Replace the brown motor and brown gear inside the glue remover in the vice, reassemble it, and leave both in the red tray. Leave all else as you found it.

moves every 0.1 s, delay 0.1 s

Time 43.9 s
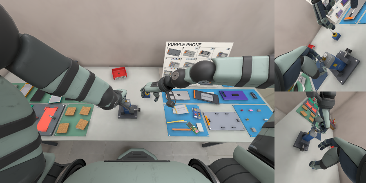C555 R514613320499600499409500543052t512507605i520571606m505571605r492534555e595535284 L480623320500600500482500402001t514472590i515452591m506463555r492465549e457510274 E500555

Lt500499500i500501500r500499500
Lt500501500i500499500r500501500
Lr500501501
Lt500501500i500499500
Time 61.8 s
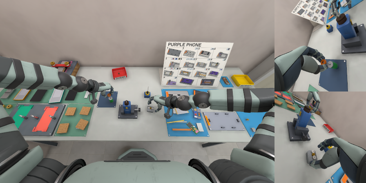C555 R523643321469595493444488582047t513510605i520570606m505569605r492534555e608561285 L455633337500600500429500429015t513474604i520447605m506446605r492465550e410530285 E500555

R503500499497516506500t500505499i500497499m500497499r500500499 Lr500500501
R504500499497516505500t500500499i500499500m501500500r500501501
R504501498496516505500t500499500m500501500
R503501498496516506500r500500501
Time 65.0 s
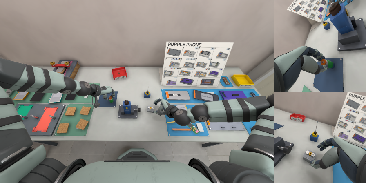C555 R526644321445583511520500598046t513510605i520569606m505568605r492534555e609569285 L455641337500600500429500429018t513476605i520445605m506445606r492465551e409536289 E500555

Lt500506500i500495500m500495500r500500501
Lt500505500r500501503
Lt500503500m500498500r500501504
hold
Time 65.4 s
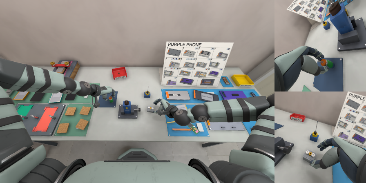C555 R526644321445583511520500598046t513510605i520569606m505568605r492534555e610569285 L455641336500600500429500429028t513481605i520441605m506440606r492466553e409536289 E500555

hold
L500498499t500501500i499499500r500500501
L500491499m500499500
L501482498
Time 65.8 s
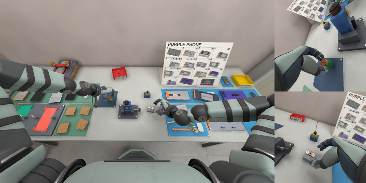C555 R526644321445583511520500598046t513510605i520569606m505568605r492534555e610569285 L456640336500600500429500429029t512481605i520440605m506440606r492466555e409536289 E500555

L507473495t500501500
L514466490
L523464484
L530467480
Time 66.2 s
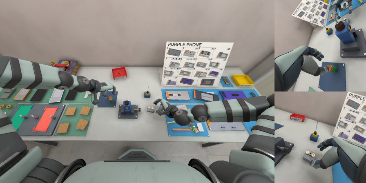C555 R527644321445583511520500598046t513510605i520569606m505568605r492534555e610569285 L460628334500600500429500429031t512482605i520439606m506439606r492466555e411527283 E500555

L535472478
L537477476
L536484477
L531493480
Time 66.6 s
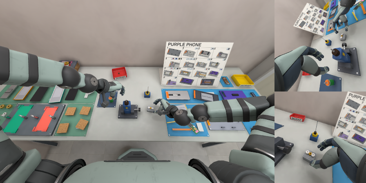C555 R526644321445583511520500598046t513510605i520569606m505568605r492534555e609569285 L475617324500600500429500429031t512482605i520439606m506439606r492466555e420516277 E500555

L522501485500500500500
L513507491
L505507495
hold
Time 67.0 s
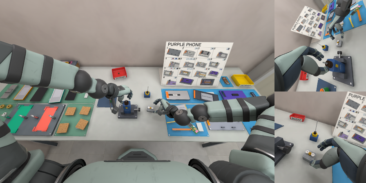C555 R526644321445583511520500598046t513510605i520569606m505568605r492534555e609569285 L484618319500600500430500429031t512482605i520439606m506439606r492466555e430513277 E500555

hold
hold
L499503499t500499500i500501500m500501500
L498508499
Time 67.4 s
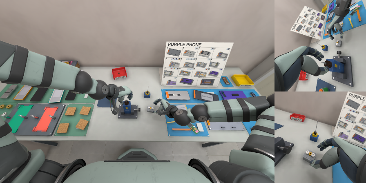C555 R526644321445583511520500598046t513510605i520569606m505568605r492534555e609569285 L484618319500600500430500429031t512482605i520439606m506439606r492466555e430514278 E500555

L498510500
L498510499
L499510499
L500510499
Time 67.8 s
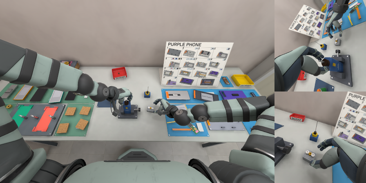C555 R526644321445583511520500598046t513510605i520569606m505568605r492534555e609569285 L484623319500600500430500429029t512481605i519440605m506440606r492466555e430516281 E500555

L500505499
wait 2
L499500499t500498500i500502500m500502500
L499500499t500495500i500505500m500506500
Li500505500
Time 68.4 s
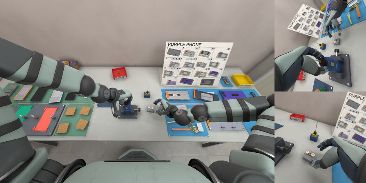C555 R526644321445583511520500598046t513510605i520569606m505568605r492534555e609569285 L484625319500600500429500429028t512481605i519441605m506440606r492466555e431518284 E500555

Lt500495500i500506500m500506500
Lt500496500i500501500m500501500
Lt500499499i500502499m500502499
Lt501485495i499508497m499508496r500500499
Lt503472488i498516494m499516493r500500497
Lt505464481i497521492m499520490
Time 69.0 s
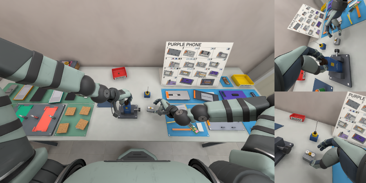C555 R526644321445583511520500598046t513510605i520569606m505568605r492534555e609569285 L484625319500600500430500429019t513476604i520445605m506444605r492466555e431518284 E500555

hold
L499499498r500500498
L499495498r500500498
L500490498r500500498
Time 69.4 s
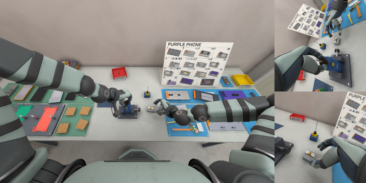C555 R526644321445583511520500598046t513510605i520569606m505568605r492534555e609569284 L484625319500600500430500429016t513475604i519446605m509445605r492466552e431518283 E500555

L500486498
L500484498m496520490r500500498
L500484498
L499482499
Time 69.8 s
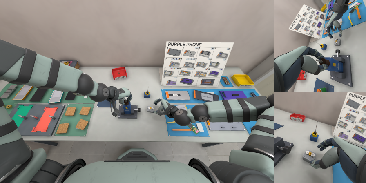C555 R526644321445583511520500598046t513510605i520569606m505568605r492534555e609568284 L484621319500600500430500429016t513474604i519446605m506446605r492466550e430515280 E500555

L499487499i498522491m505513493r500499498
L499497499t502473488i499517494m504510495r500499499
Lt500490497i500506498m502503498r500500501
Lt498500500i501500500m498500500r500501501
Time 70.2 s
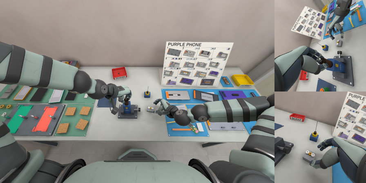C555 R526644321445583511520500598046t513510605i520569606m505568605r492534555e609569284 L484617319500600501430501429014t516474604i517444606m502450604r492465548e429513277 E500555

Lt498501500m498499500
Li499500500
Lt498501500m499499500
L499500499t498504499i500498499m500496500r500500501
Lt498507500i501495499m500492501r500500503
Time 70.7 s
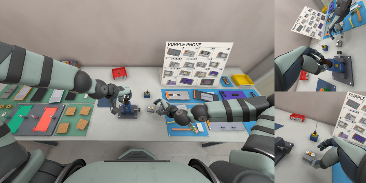C555 R526644321445583511520500598046t513510605i520569606m505568605r492534555e609569285 L484617319500600500430500429018t515476604i518442606m500448604r492466549e429513277 E500555

Lt499506500i502495499m503492501r500500504
Lt499503501i502497500m503495501r500500504
Li501501500m504498500r500500504
hold
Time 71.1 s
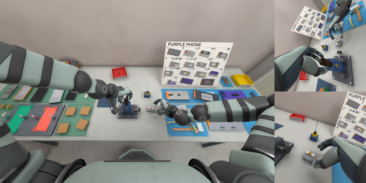C555 R526644321445583511520500598046t513510605i520569606m505568605r492534555e609569285 L484618319500600500430500429030t513482604i520437605m502440605r492466553e430513278 E500555

Li500502500m503500500
hold
hold
L500503498t500499500i500501500
L500507498
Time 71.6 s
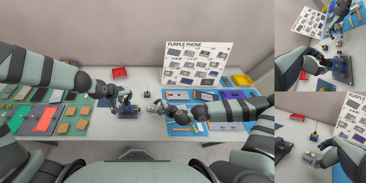C555 R526644321445583511520500598046t513510605i520569606m505568605r492534555e609569285 L484618319500600500430500429030t512482605i520440605m505440605r492466555e430513278 E500555

L500506498
hold
hold
Lt500498500i500501500m500502500
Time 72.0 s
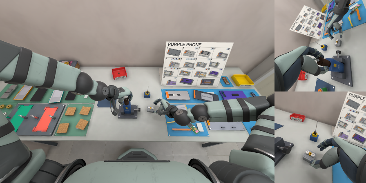C555 R526644321445583511520500598046t513510605i520569606m505568605r492534555e609569285 L484620319500600500430500429028t513481605i520440605m506440605r492466555e430515279 E500555

Lt500495500i500504500m500505500
Lt500495500
Lt500495500i500504500m500502500
Lt500495500i500505500m500499500
Lt500497500i499500500
L499499499t501491497i499504499m499506498r500500499
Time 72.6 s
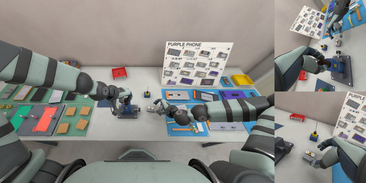C555 R526644321445583511520500598046t513510605i520569606m505568605r492534555e609569285 L484620319500600500430500429020t513476605i520444605m506443606r492466555e430515279 E500555

Lt502482493i498509497m499511496r500500498
Li499510497
Lt502482494i499511497m500510497r500500497
Lt501482494
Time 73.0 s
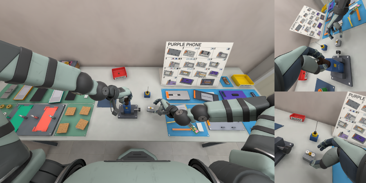C555 R526644321445583511520500598046t513510605i520569606m505568605r492534555e609569285 L484620319500600500429500429017t513474604i520445605m505444605r492466554e430515279 E500555

L499495499r500500498
L500491499t501480493m500510496r500500498
L500489499t502479492i498511496m500511495r500500498
L499488499t502477491i498512496m500512495r500500498
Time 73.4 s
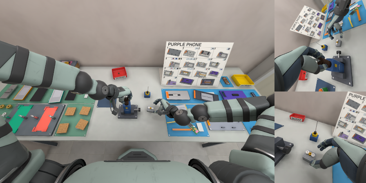C555 R526644321445583511520500598046t513510605i520569606m505568605r492534555e609569284 L484618319500600500430500429016t513474604i520445605m505444606r492466551e430514278 E500555

L499493498t503475489i498513495m499513494r500500498
Lm499513495r500499498
Li498512496
hold
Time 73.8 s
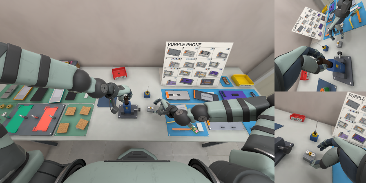C555 R526644321445583511520500598046t513510605i520569606m505568605r492534555e609569285 L484616319500600500430500429016t513474604i520446605m505444605r492466548e430512276 E500555

L499499501
L496499510500498500500r500499499
L492501521500495500500
L488504534500492500500
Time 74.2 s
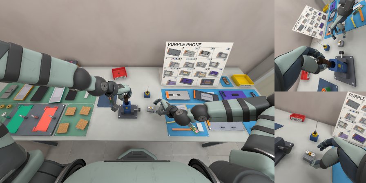C555 R526644321445583511520500598046t513510605i520569606m505568605r492534555e609569285 L483616322500600500431500428016t513473604i520445605m505444605r492465548e429513277 E500555

L485506542500491500500
L484507545500490500500
L483507545501489500500
L483507544501490500500
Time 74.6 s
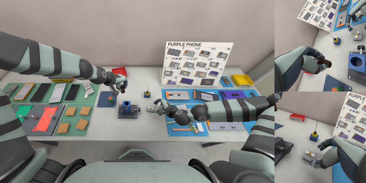C555 R526644321445583511520500598046t513510605i520569606m505568605r492534555e609569284 L477619341500600500442500418016t513473604i520445605m505444605r492464547e430518283 E500555

L483508544500490500500e500521521
L484509544500490500500
L484510545501490500500
L483510544501490500500
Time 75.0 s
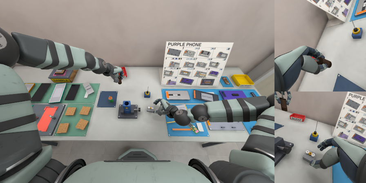C555 R526644321445583511520500598046t513510605i520569606m505568605r492534555e609569285 L469623361500600500455500411016t513473604i520445605m505444605r492464547e431526292 E500555

L483510544500489500500
L484511543500489500500
L484513542501490500500
L484514540501491500500
